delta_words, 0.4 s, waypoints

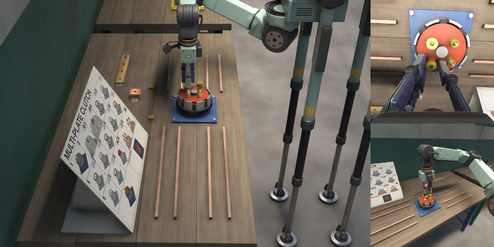R 1 938 1491, 0 100 0, 1 0 -100, 23. Base. Camera 1052, -1 60 80, 100 1 0

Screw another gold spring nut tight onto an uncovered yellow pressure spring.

R right 2 ccw 56 B501500500
